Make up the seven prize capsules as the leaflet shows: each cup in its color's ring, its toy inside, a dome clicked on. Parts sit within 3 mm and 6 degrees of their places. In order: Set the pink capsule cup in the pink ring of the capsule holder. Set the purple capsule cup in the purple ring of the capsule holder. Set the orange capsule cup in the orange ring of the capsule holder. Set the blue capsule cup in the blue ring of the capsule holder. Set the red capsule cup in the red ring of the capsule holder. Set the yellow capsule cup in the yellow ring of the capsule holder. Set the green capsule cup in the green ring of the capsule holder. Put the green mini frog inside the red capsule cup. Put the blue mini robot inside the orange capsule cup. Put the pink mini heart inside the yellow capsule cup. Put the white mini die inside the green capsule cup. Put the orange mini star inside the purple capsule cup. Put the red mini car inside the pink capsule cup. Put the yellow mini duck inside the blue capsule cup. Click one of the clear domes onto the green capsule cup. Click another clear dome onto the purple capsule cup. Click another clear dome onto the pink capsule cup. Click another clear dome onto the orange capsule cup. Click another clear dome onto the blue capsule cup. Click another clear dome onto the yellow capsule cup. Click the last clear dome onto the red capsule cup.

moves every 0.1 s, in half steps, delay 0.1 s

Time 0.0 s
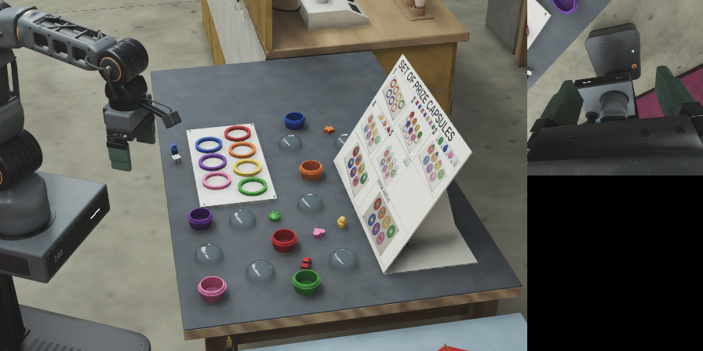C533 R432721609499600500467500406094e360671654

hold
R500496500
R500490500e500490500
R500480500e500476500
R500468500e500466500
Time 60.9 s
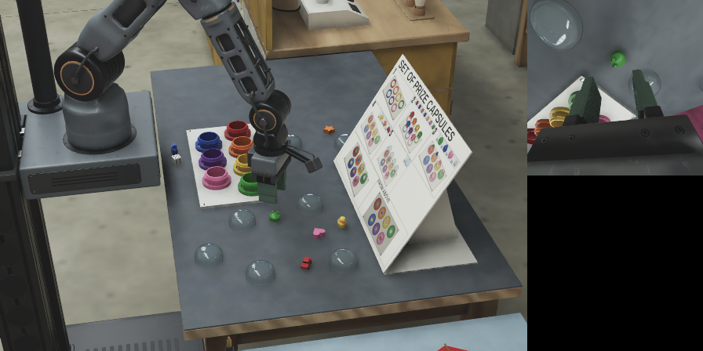C533 R499760627500600501466501406043e456638642

hold
hold
hold
R500516500
R500534500
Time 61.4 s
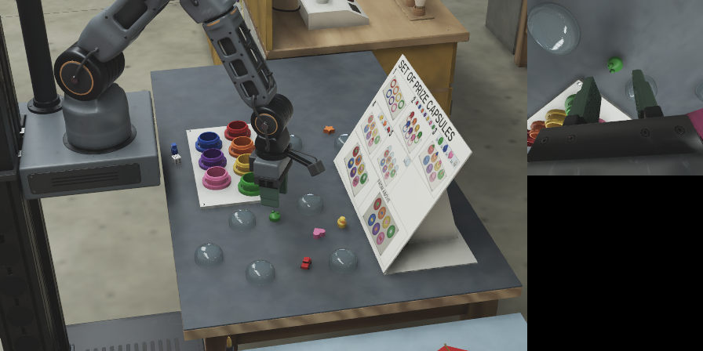C533 R499760627500600500467500406043e457639642

R502546499
R502546499
R500534500
R500520500
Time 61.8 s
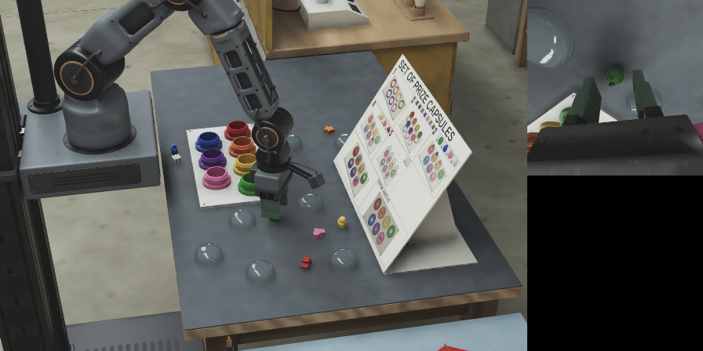C533 R499770627500600501467500406043e462645640

R500510500
hold
hold
R500498500498500501477
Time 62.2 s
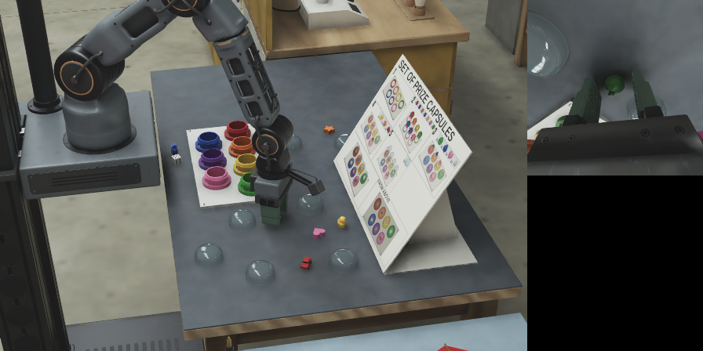C533 R499772627500600501467500406043e463646639

hold
hold
hold
hold
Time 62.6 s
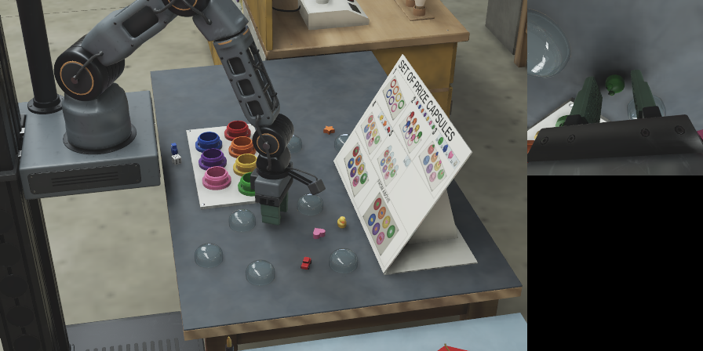C533 R499771627500600500467500406031e463645640

hold
hold
hold
R498482501
R498458505502494499500
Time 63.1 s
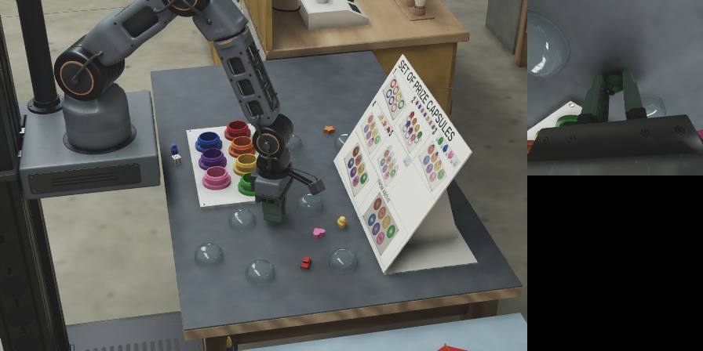C533 R499771627499600500467500406022e462644640

R495428518501476497500
R490412537500456500500
R484426566498442501500
R477452591500434500500
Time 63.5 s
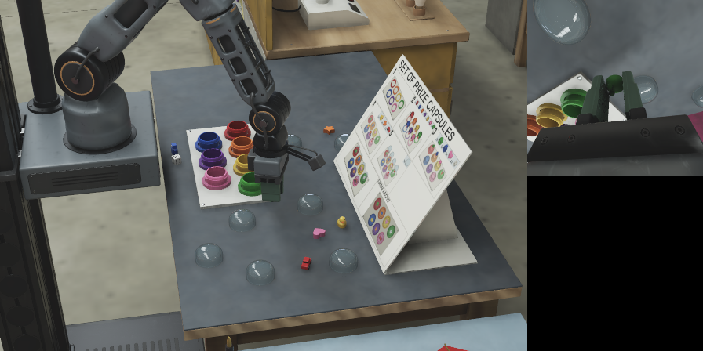C533 R498755632500600500489500401022e451633647

R475478605501428502500
R474492608501426502500
R475500605500426500500
R474502604500426500500
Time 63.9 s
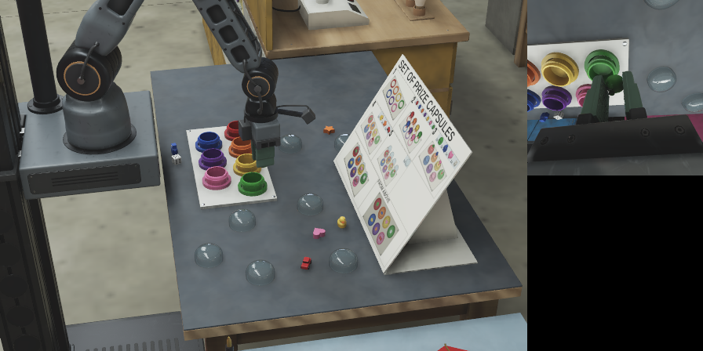C533 R493751654500600500541500409022e446628658

R475502605500424500500
R475500605501424502500
R475500605503426501500
R474502608503426501500
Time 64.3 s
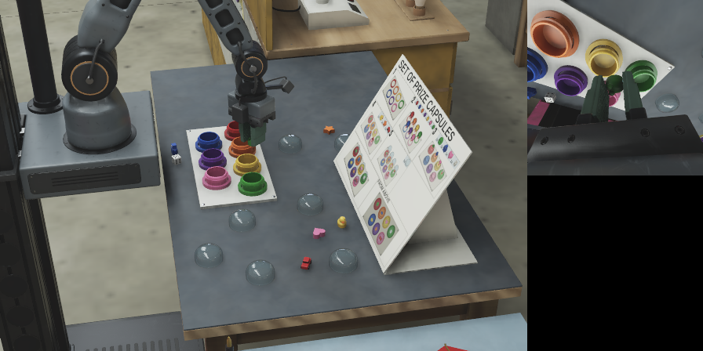C533 R487751677500600499583500445022e444628669

R471502613500426500500
R470502616500428500500
R473504611503436501500
R477508596503448501500
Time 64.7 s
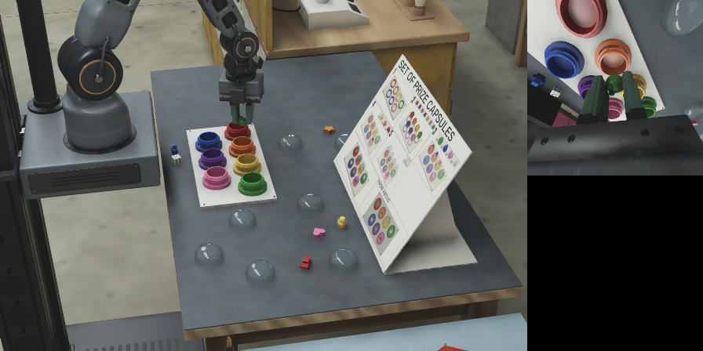C533 R481751701500600499600500495022e441629680

R484514566502468499500
R492516536500486500500
R498512516
hold
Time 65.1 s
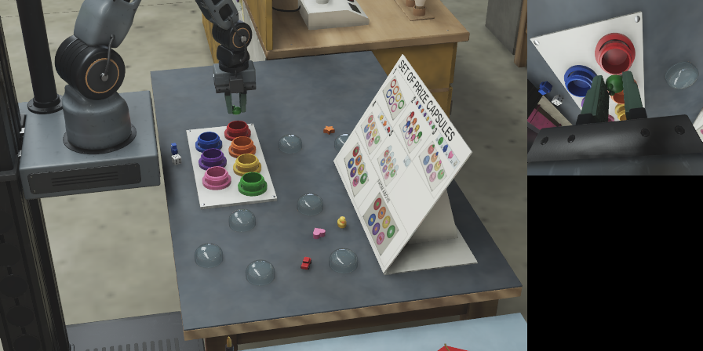C533 R478754713500600499599500516022e442631686

hold
hold
R500516500
R500532500
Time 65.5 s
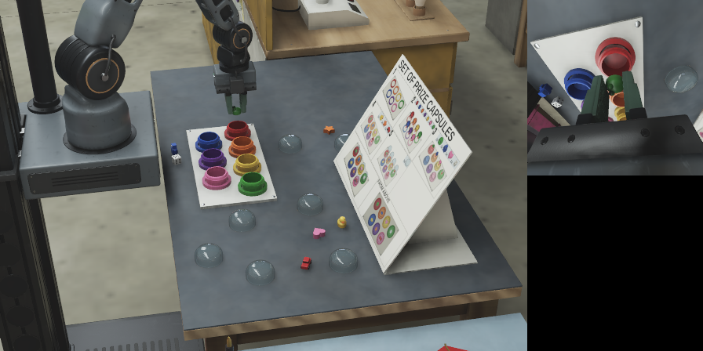C533 R478755713500600500599500515022e443632687

R502538499
R502538499502500499500
R500528500
R500518500
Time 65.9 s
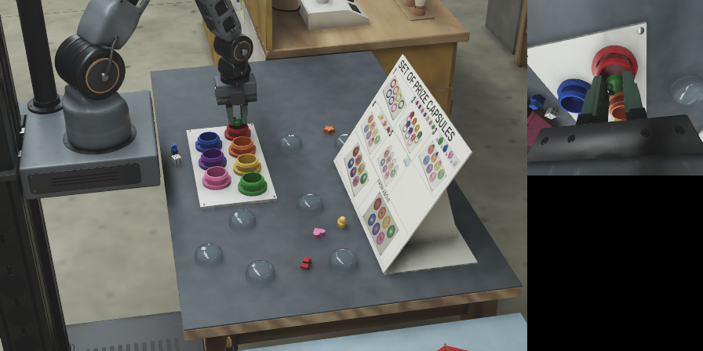C533 R478763713500600500599500515022e447637690

R500508500
hold
hold
R500500500500500500523
hold
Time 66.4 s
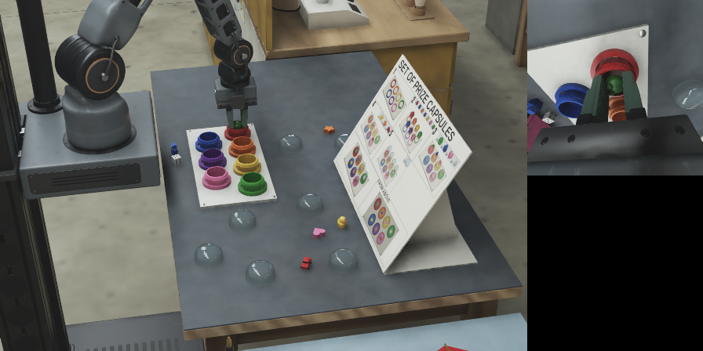C533 R478764713500600500599500515022e448637691

hold
hold
hold
hold
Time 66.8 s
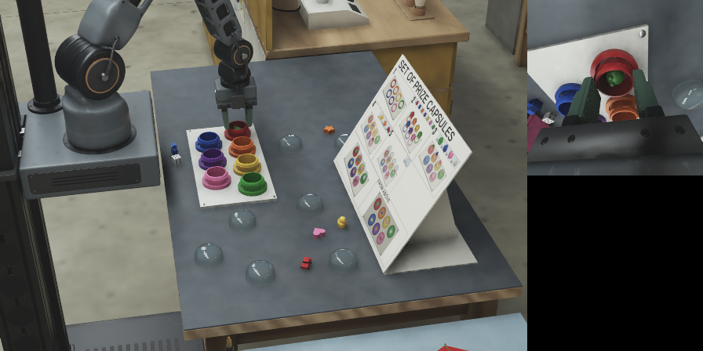C533 R478764713500600500599500515045e448637691

R500498500
R500486500
R499472498
R499456498
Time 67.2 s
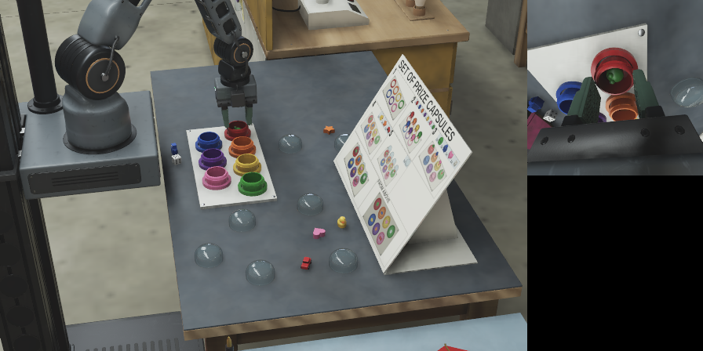C533 R478761713500600500599500515045e446635689

R500448500
R500456500
R500472500
R500488500
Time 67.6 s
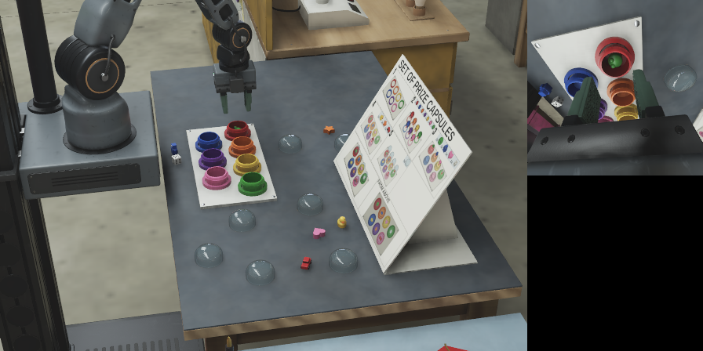C533 R478752713500600501599500515045e441630685

hold
hold
R500500500 B499500500
B491500497
B476500491
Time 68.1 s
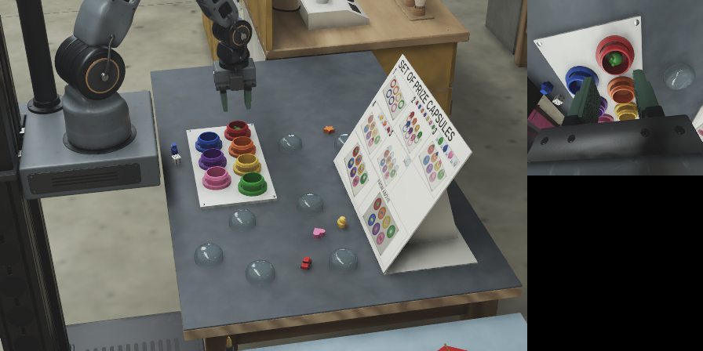C533 R478752713500600500599500515045e439630685

R496498500500500500500 B461501486
B452501483
B450501483
B456501485
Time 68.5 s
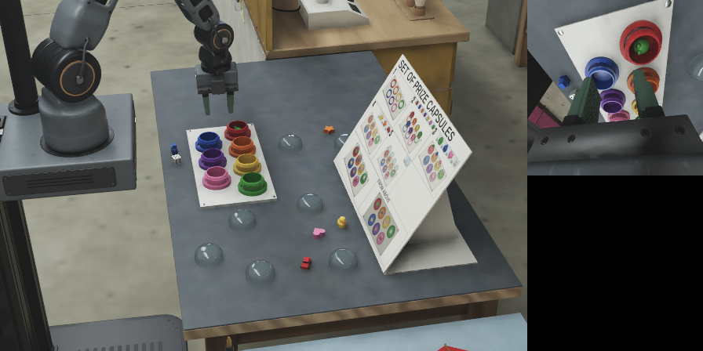C533 R463752707500600500599500511045e422630680

R502500499 B467500489
B484500496
hold
hold
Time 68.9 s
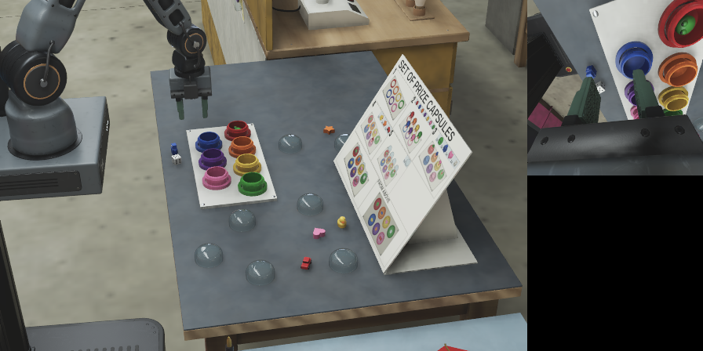C533 R453752703500600500600500508045e414630678

hold
hold
hold
R491492495500496500490
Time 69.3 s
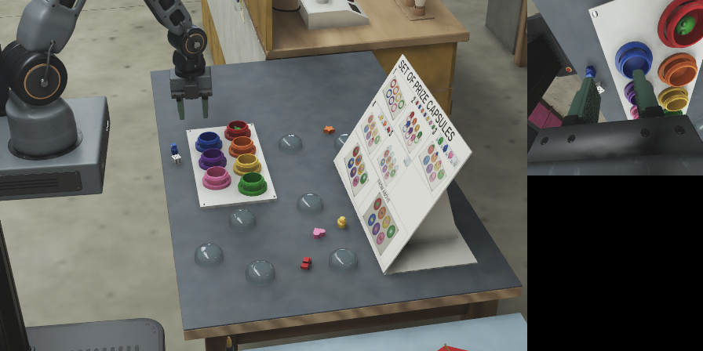C533 R453752703500600500600500508045e414630678

R479484487500492500500
R458488475500484500500
R443500466500478500500
R450518472498476501500
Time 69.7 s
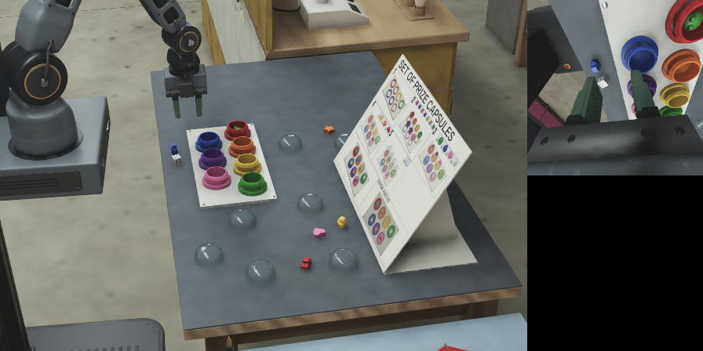C533 R447750700500600501598500517035e408626675

R468534481498480501500
R485540491500486500500
R495532498500490500500
R497518499
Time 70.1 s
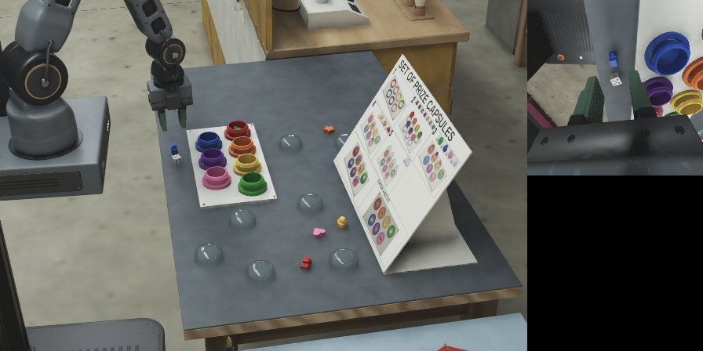C533 R441756696500600500595500530035e412629677

R500506500
hold
hold
R500514500
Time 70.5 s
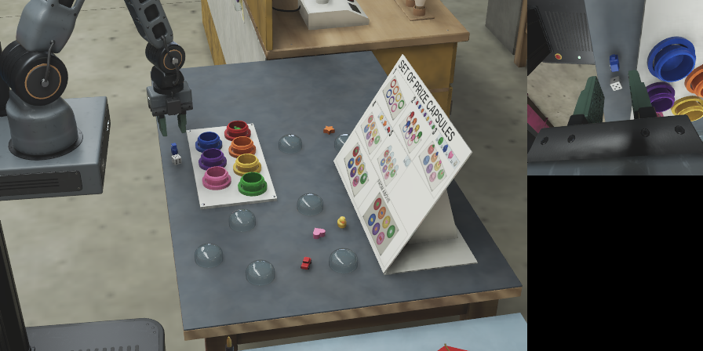C533 R441758696500600500595500531035e412629678

R500530500
R502540499
R502540499
R500530500
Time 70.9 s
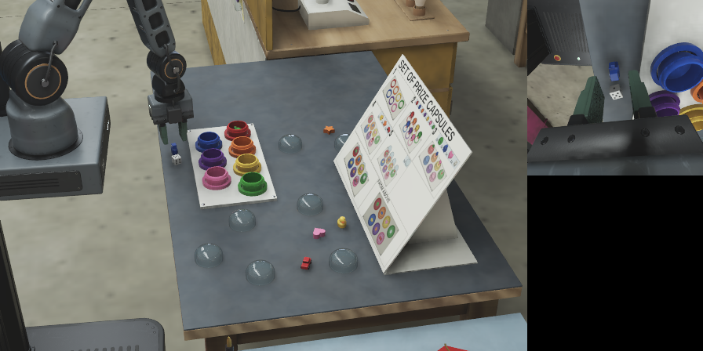C533 R441765696500600500595500531035e418634682

R500518500
R500508500
hold
hold
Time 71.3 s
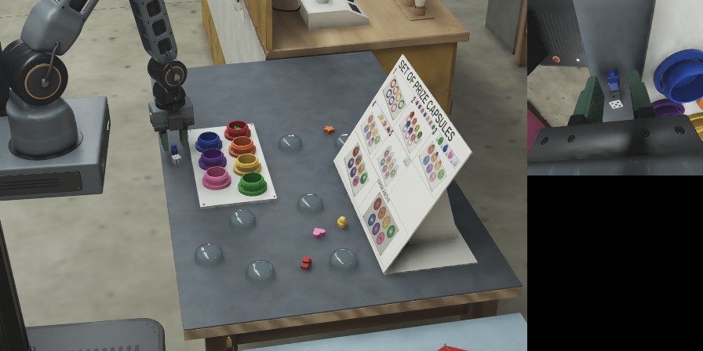C533 R441768696500600500595500531035e420636683

R499500498500500500475
hold
R500500500
hold
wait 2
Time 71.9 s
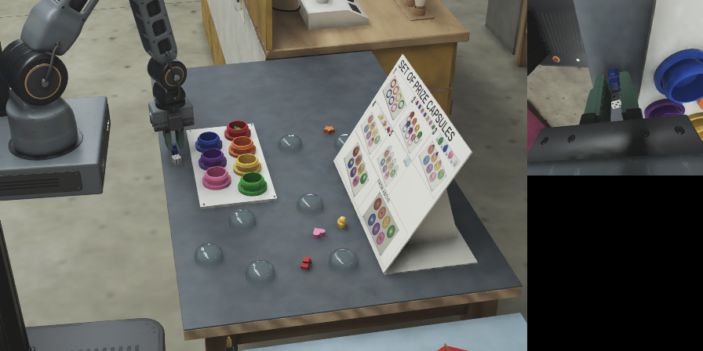C533 R441768696500600500595500531011e420636683

hold
hold
R500480500
R502458499500502500500
R513434499500506500500
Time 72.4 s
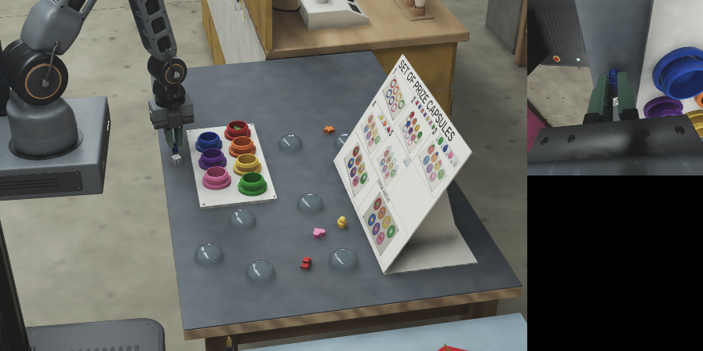C533 R441764696500600500595500531011e417633681

R530426498500508500500
R559444496500508500500
R587470494500510500500
R610490493500512500500
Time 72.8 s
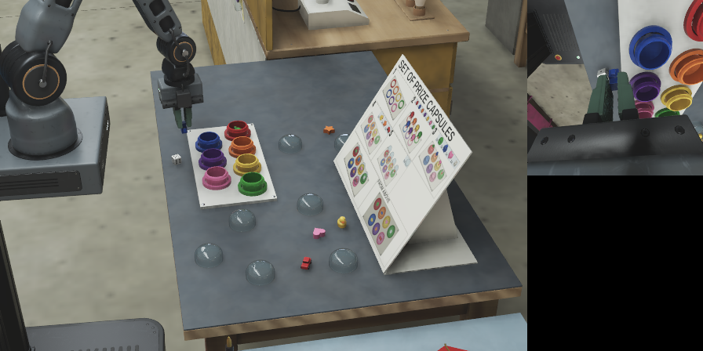C533 R453752695500600500597500525011e414629674

R621496492500512500500
R612500492500512500500
R598504494500510500500
R564512496
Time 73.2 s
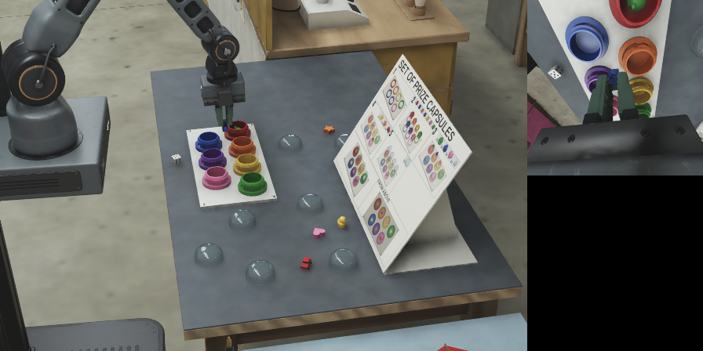C533 R477752694499600500599501516011e426637674

R534516498499502498500
R515510500
hold
hold
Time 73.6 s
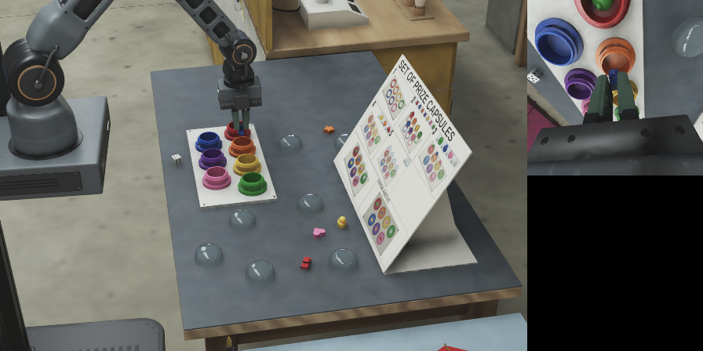C533 R481754693500600500599500515011e429640674

hold
hold
R500516500
R502532499
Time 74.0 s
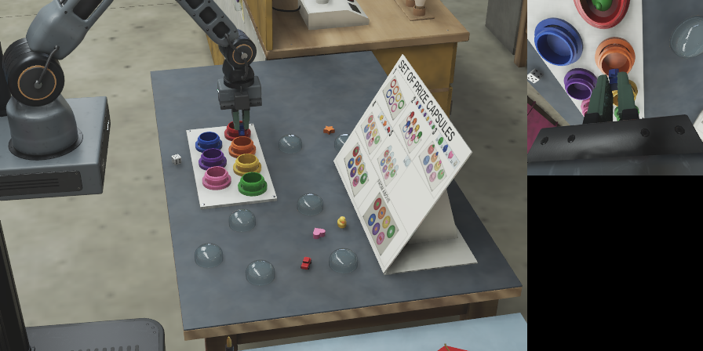C533 R481755693500600500599500515011e429640674

R502542499
R502540499
R500530500
R500518500
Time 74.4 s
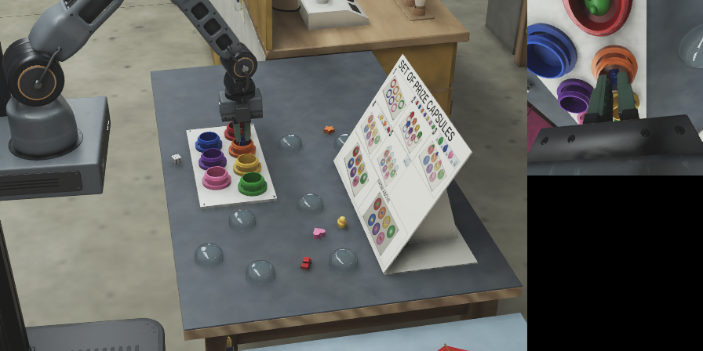C533 R482763693500600500599500515011e434645676

R500508500
hold
hold
R500500500500500500511
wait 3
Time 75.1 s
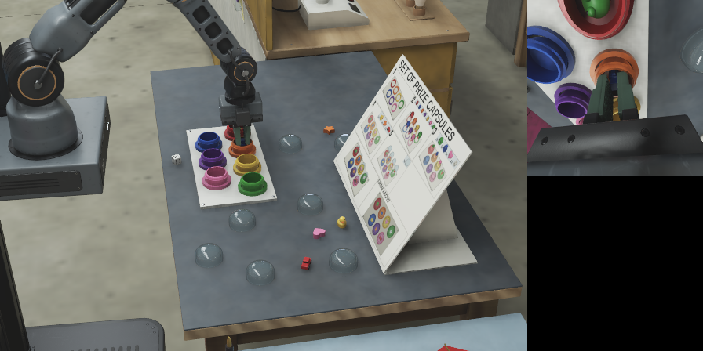C533 R482764693500600500599500515011e434646676

hold
hold
R499498498
R499488498
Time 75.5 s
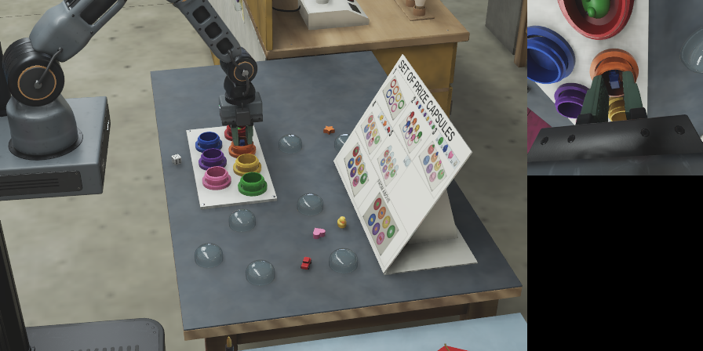C533 R482764693500600500599500515022e434645676

R500472500500500500522
R500456500
R500448500
R500458500
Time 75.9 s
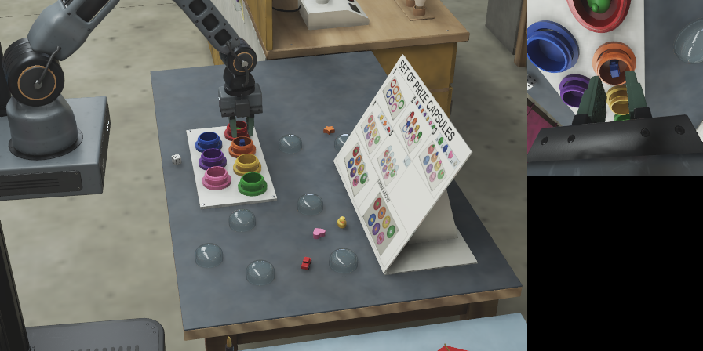C533 R482756693500600500599500515037e430641674

R500472500
R500488500
R500496500
hold
